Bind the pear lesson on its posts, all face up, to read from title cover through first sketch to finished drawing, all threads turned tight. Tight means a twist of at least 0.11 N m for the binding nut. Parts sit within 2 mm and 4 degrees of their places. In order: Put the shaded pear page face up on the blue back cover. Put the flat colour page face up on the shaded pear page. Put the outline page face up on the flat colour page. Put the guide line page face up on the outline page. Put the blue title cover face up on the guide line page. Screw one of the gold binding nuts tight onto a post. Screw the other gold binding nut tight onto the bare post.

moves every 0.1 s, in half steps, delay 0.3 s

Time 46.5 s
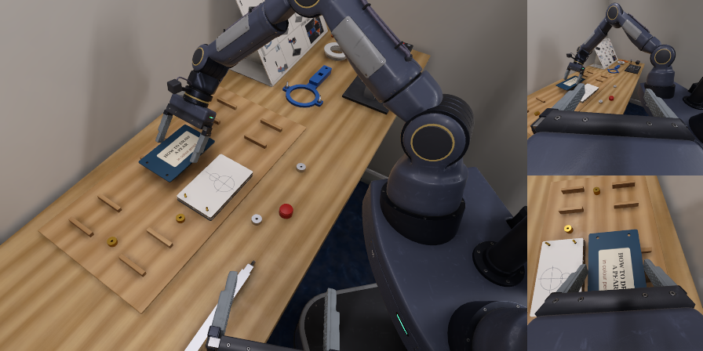C550 R454667404463575445417499555104e528566421 L508605297515515598599501484110e561549231

R581500468
R562504475
R543504481
R530502487
R515500494
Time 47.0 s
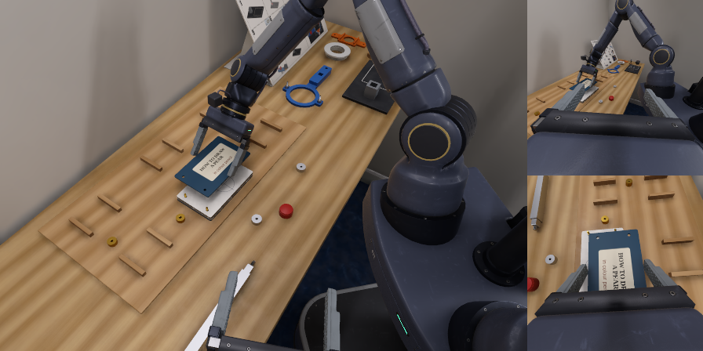C550 R475667395464575445416500555104e539557423 L508605297515515598599501484110e561549231

R506500499
hold
hold
R492498483
R482498467
R481500464
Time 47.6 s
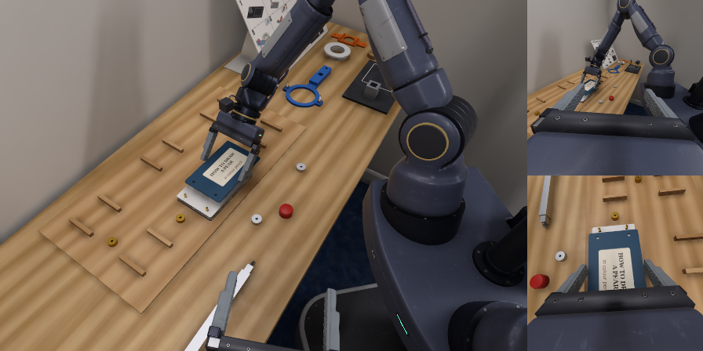C550 R479668394464575444416500555104e540556424 L508605297515515598599501484110e561549231

R486502475
R492504485
R498504492
R501506498
R502508500
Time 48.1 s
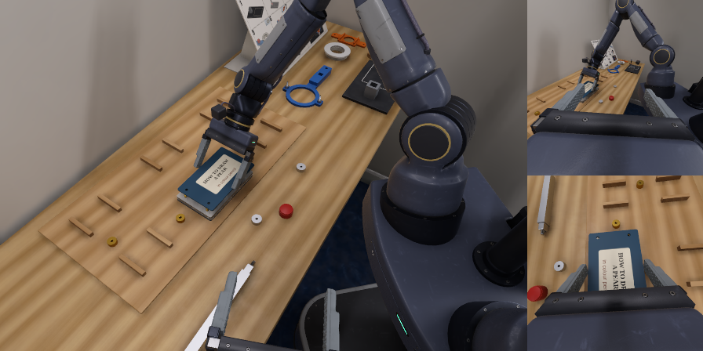C550 R475668388464575444416500555104e537558422 L508605297515515598599501484110e561549231

R502510500
R502510500
R502508500
R502506500
hold
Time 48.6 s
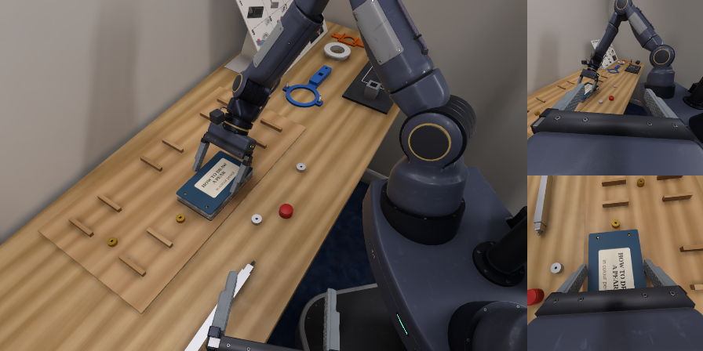C550 R474671387464575444416500555104e535560423 L508605297515515598599501484110e561549231

hold
hold
R502500500500502500510
hold
hold
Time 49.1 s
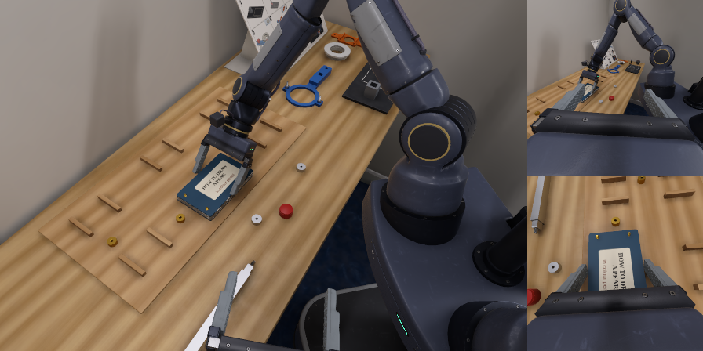C550 R474672387464575444416500555104e535560423 L508605297515515598599501484110e561549231

hold
hold
hold
R502488500505494503500
R502474500513486509500
R501462496527466516460
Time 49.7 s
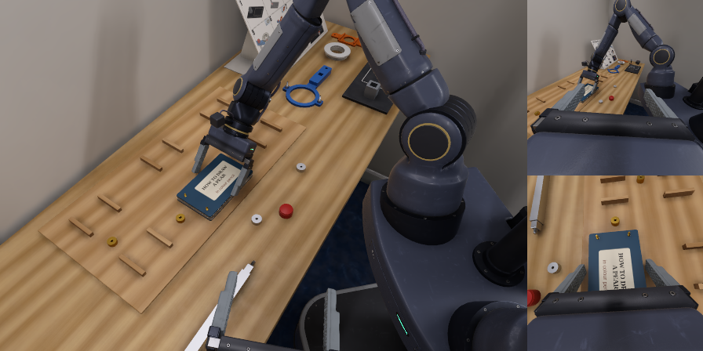C550 R474673387464575445417500555110e535561424 L508605297515515598599501484110e561549231

R496454491544440526460
R484466475553420530460
R466490453554414528460
R453508435553410524460
R449518428550408521460
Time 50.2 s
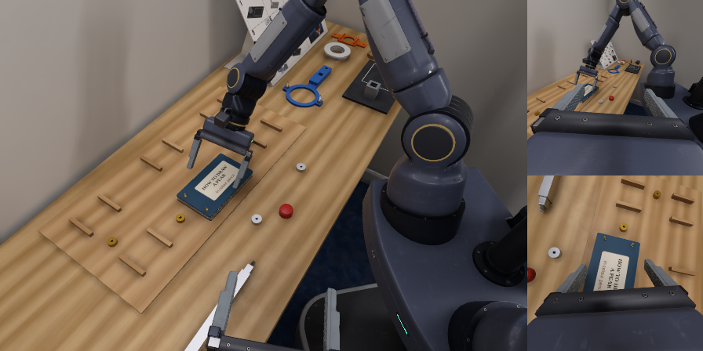C550 R473664385470584454405474515092e536551414 L508605297515515598599501484110e561549231

R456520437547406515473
R462518447544402512500
R472512462541404506500
R481510474538402503500
R489506482533402498500
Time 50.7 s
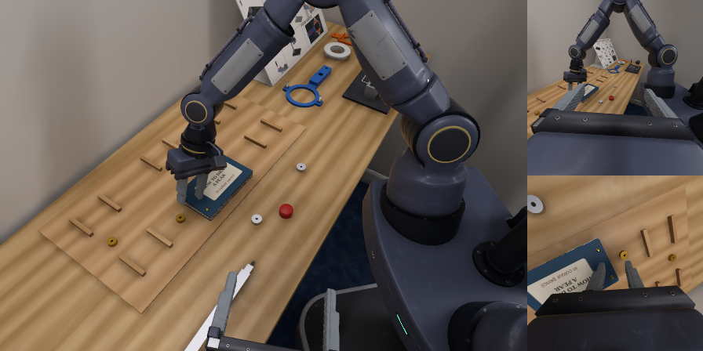C550 R461668369485596476437472428036e521554394 L508605297515515598599501484110e561549231

R493504489531398492500
R497502495523422492500
R500500498511460495500
hold
hold
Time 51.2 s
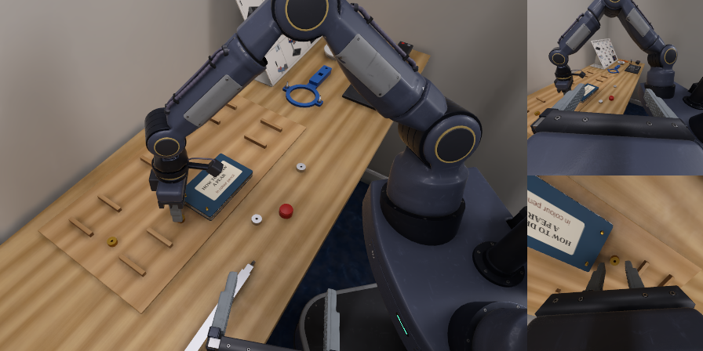C550 R457670364499600498516498401036e514560383 L508605296515515598599501484110e561549231

hold
R502512500
R504524501
R504528501
R502524501
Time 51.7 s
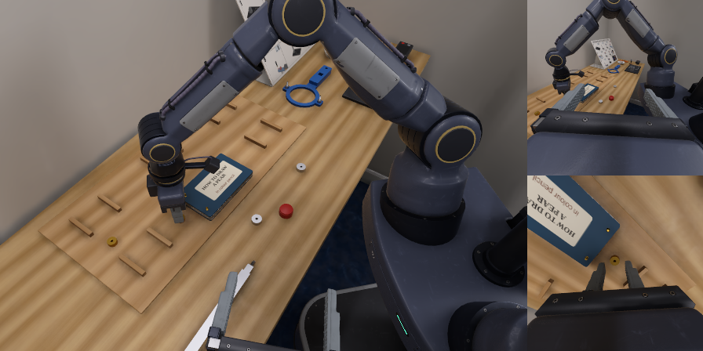C550 R457671364500600500521500402036e513561383 L508605297515515598599501484110e561549231

R502518500
R502510500500500500464
R502504500
hold
hold
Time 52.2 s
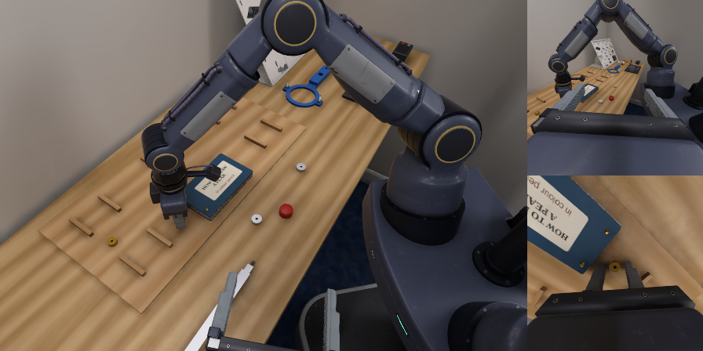C550 R457677364500600500521499402036e511564382 L508605297515515598599501484110e561549231

hold
hold
hold
R502486501500490500500
R502472501500472500500
R502464500500436500500
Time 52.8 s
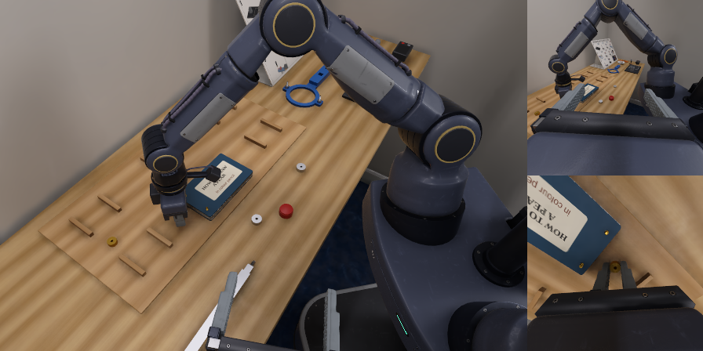C550 R457677364500600500521499402020e511564382 L508605297515515598599501484110e561549231

R502466501500404500500
R507470513500388500500
R513472521500384500500
R518482533498384500500
R522492540500384500500
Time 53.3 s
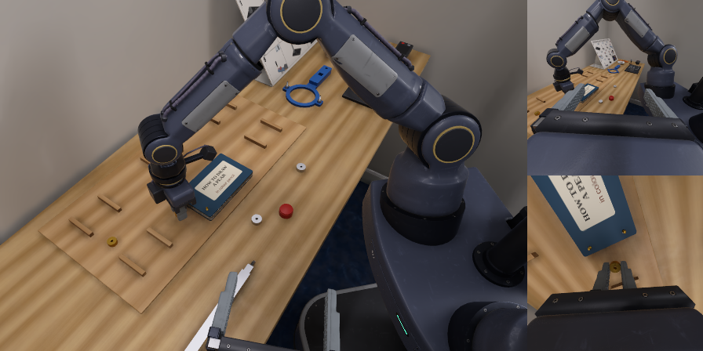C550 R458670365501600500575500434020e514561388 L508605296515515598599501484110e561549231

R522500540500382500500e514510558
R520502532500384500500
R517504527500382500500
R513502521500382500500
R512502516500384500500
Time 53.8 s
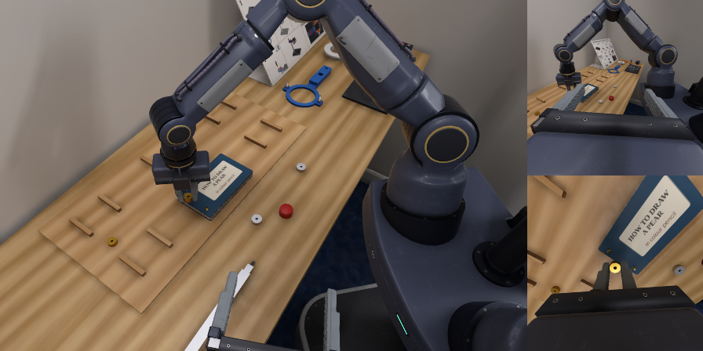C550 R463668374500600500594500533020e518562402 L508605297515515598599501484110e561549231

R510502514500382498500
R507502513500382498500
R506502509498390500500
R505500505498430500500
R502498501500472500500
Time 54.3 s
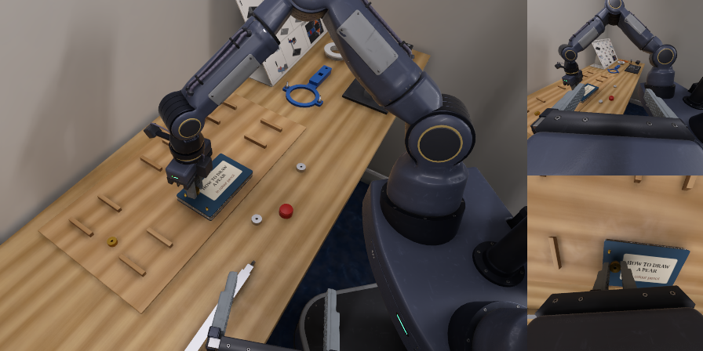C550 R465669378500600501517499599020e520566411 L508605297515515598599501484110e561549231

hold
hold
R487500497
R472500495
R469502493500498500500
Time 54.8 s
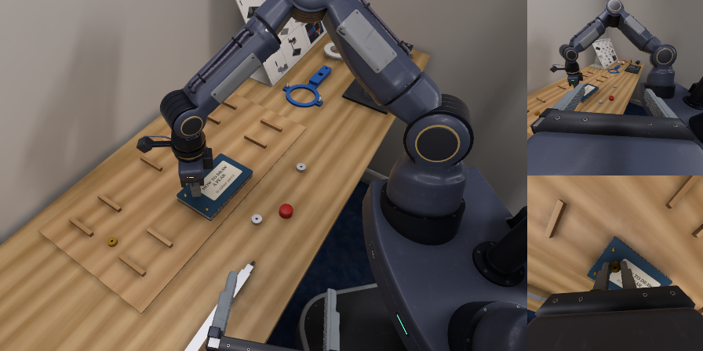C550 R465669379500600500485500599020e521567414 L508605297515515598599501484110e561549231

R476502496
R487502497
R495502497
R500504498
R500506500
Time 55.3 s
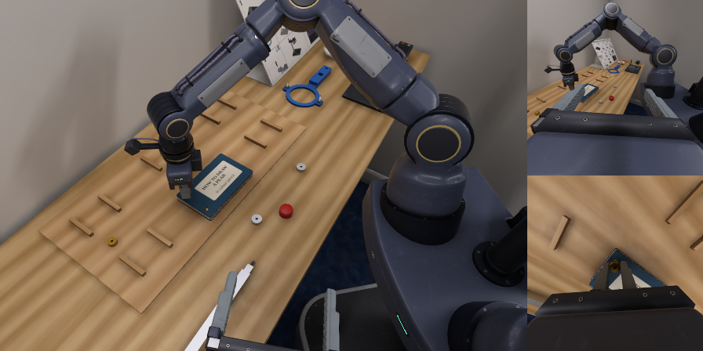C550 R459670378500600500484500599020e517571412 L508605297515515598599501484110e561549231

R502506501
R502506501
R502506500
R502504500
R502502500
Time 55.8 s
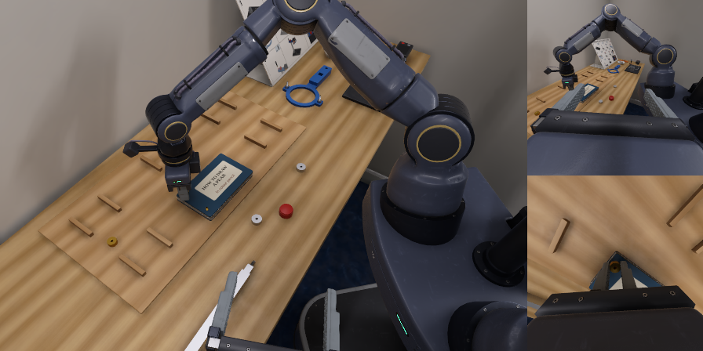C550 R458672378500600500484500599020e516572411 L508605297515515598599501484110e561549231

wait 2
L500500502
L499502506
L496508516498498499500
L488514528493496498500
L483520539490494494500e485508508
L479526550490492494500e481510507
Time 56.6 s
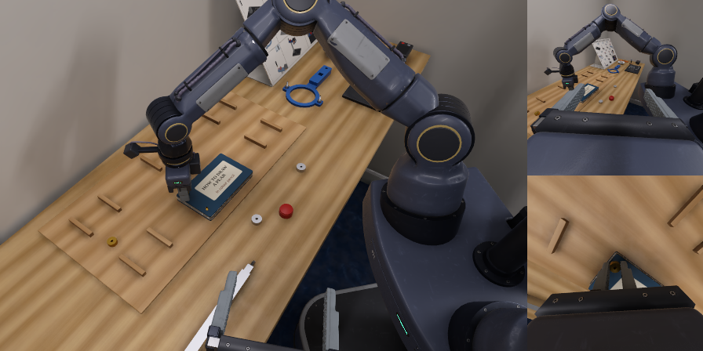C550 R458672378500600500484500599020e516572411 L508606297515515598599501485110e560549232

L477534559488488493500e476510512
L475538568486488493500e473510517
L475542574485486491500e470512520
L475546584483484490500e465514525
L476548588481482490500e464514529
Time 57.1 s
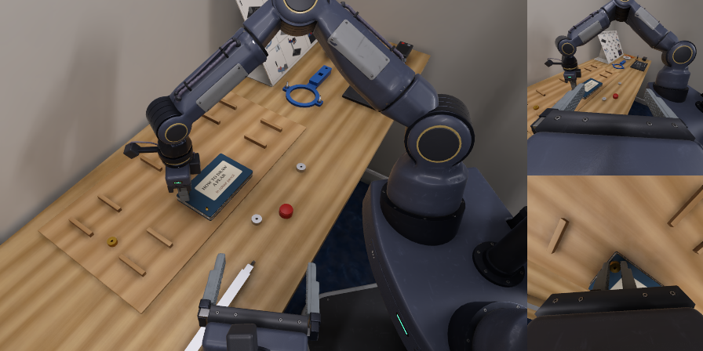C550 R458672378500600500484500599020e516572411 L502613310509523597599494492110e555551235

L481552591481480490500e464514531
L486554594479476491500e463516536
L492554593479476491500e462516540
L497552589479476491500e464516546
L504552585480474493500e464516548
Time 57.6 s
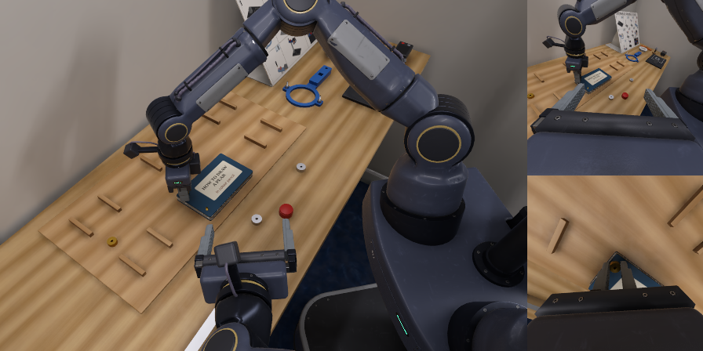C550 R458672378500600500484500599020e516572411 L496626333498538593598485509110e545555243

L511550580480472493500e467518551
L516546574480472495500e470518553
L522542565481474497500e472518554
L528540557481474498500e475518556
L530534548483474498500e478518555
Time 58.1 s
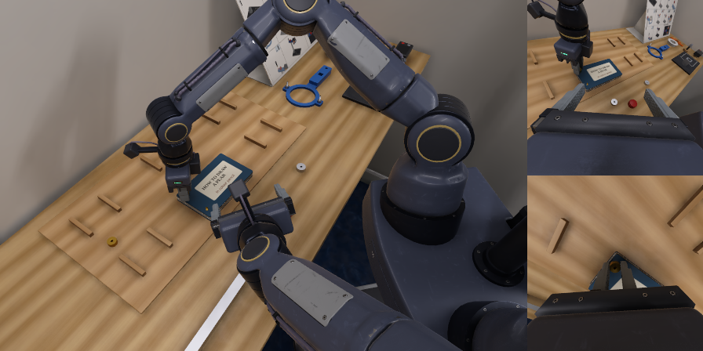C550 R458672378500600500484500599020e516573411 L496640356481555582592481534110e536560256

L533528543484474502500e481518556
L532526531484476502500
L533520525488478503500
L531516519489480505500e489516546
L532512513491482506500e490518542
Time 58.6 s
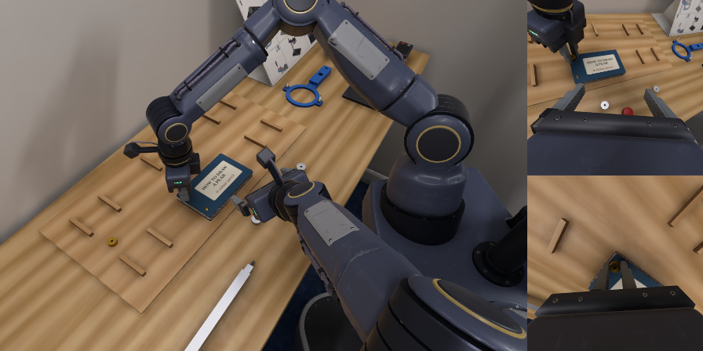C550 R458672378500600500484500599020e516573411 L504650370465567565581488557110e531565270

L529508509491484506500e493514539
L526504506493486506500e496512534
L521504503495488503500e496510528
L517502502497490503500e497508521
L513500501499494502500e500506516
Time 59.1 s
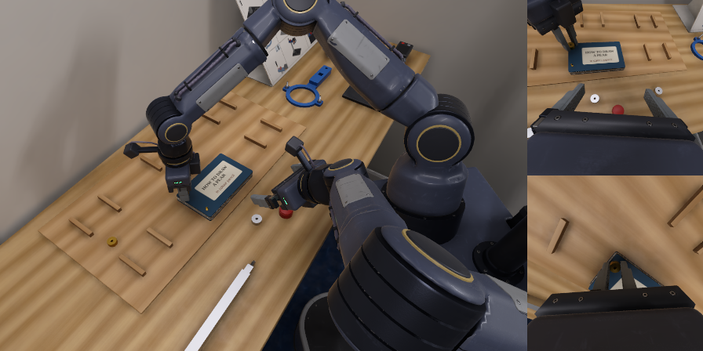C550 R458672378500600500484500599020e516572411 L511654374452571552571497570110e529568281

L508500500499498502500e500504508
hold
L504498499
hold
hold
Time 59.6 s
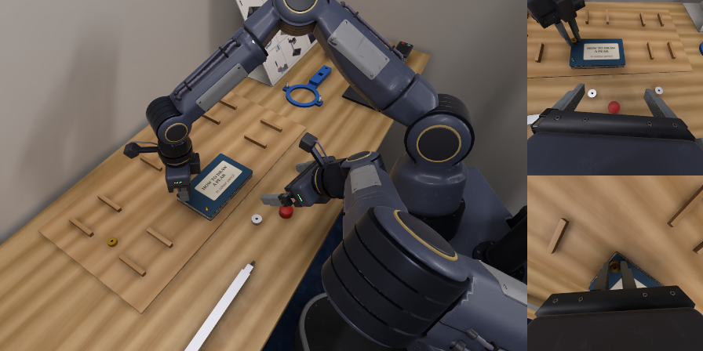C550 R458672378500600500484500599020e516572411 L514655375447571547567500575110e528569284

hold
hold
hold
L503498497
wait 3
R502502500500548500500 L490504509500498500460
R502502500500596500500 L478510520500498500460
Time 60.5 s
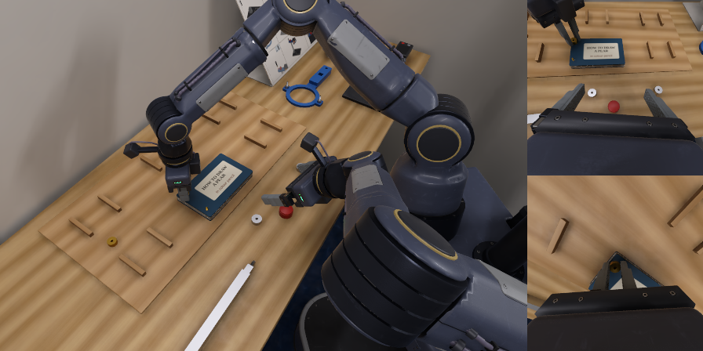C550 R458672378500600500484500599020e516572411 L515654375447571547567500575110e529569284

R502502500500618502500e498488482 L464518531500500500460
R502502500500618502500 L456524540500500500460
R502502500500618500500 L451526543500500500460
R502502500500618500500 L451524543500500500460
R502502500500620500500 L449526543500500500460
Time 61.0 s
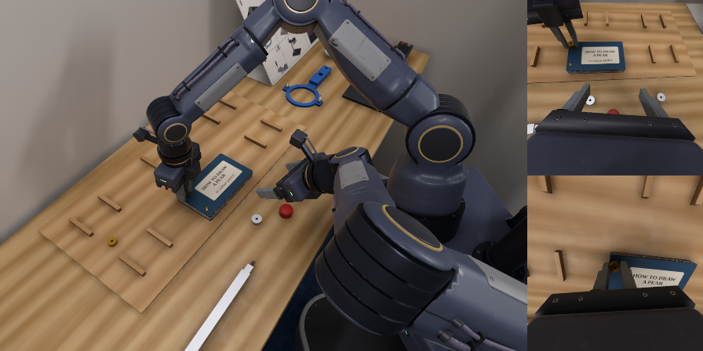C550 R458672378500600500556500583020e516569408 L507658381447571546566500575076e527574289

R502502500502618500500 L451526543502500500468
R502502500502618500500 L451526545
R502502500502620500500 L452524541500500502500
R502502500500620500500 L466524531
R502502500500618500500 L481524517
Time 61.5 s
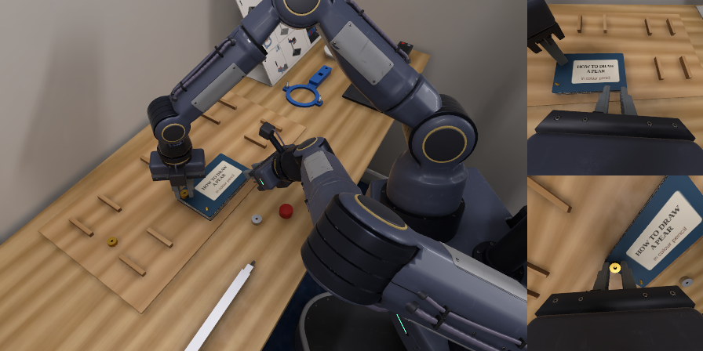C550 R458672378500600500600500491020e516565400 L494665393447571547566499575015e526583299

R502502500502620500500 L493522506
R502502500502620500500 L498516500
R502502500500620500500 L502510500
R502502500500620502500 L502506500
R502502500502620501500
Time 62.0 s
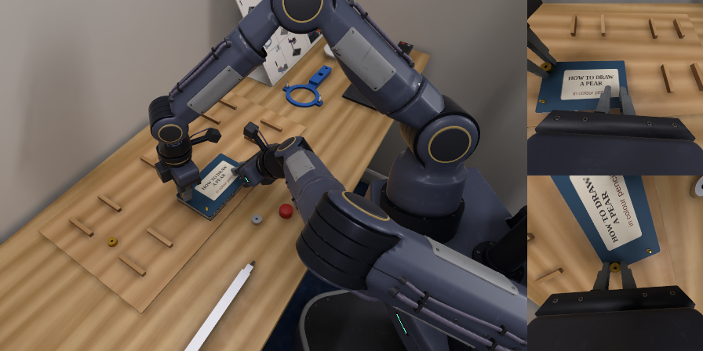C550 R458672378501600500540500408020e515561392 L488672398447571546566500575015e526589304

R502502500502620500500
R502502500500618500500
R502502500500618500500e496500468
R502502500502616500500
R504502499502620500500
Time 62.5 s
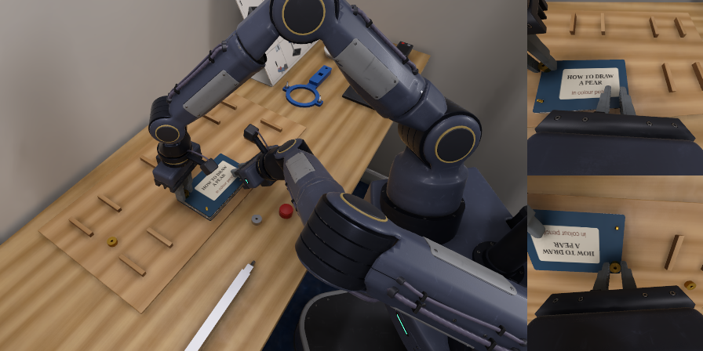C550 R458672378500600500438500422020e515559382 L488672398447571547566500575015e526590304

R504502499500620500500
R504502499500618500500
R504502499502618500500
R504502499502618500500
R504502499502620500500
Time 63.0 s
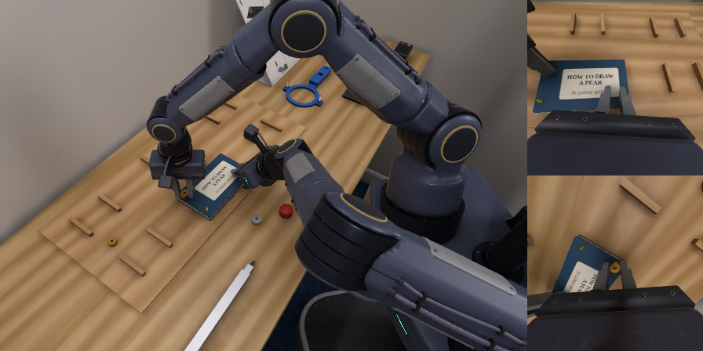C550 R458672378500600499401500516020e514559372 L488672398447571547566500575015e526590304

R504502499502620500500
R504502499502620500500
R504502499502614500500
R504502499502602500500
R504502499502586500500e495524448
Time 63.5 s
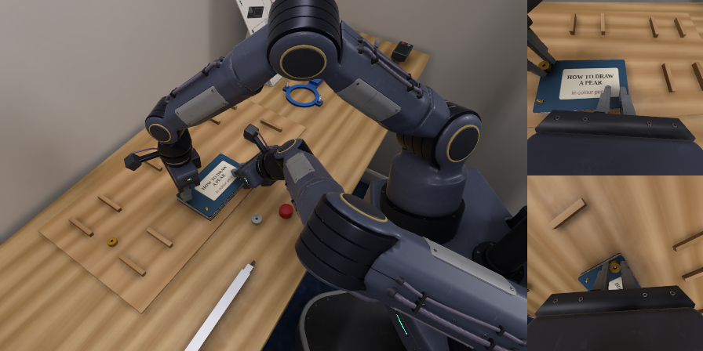C550 R458672378500600500467500594020e514561360 L488672398447570547566500575015e526590304

R504502499502576500500e495542423
R504502499500550500500e498540433
hold
R504502499502504500500
hold
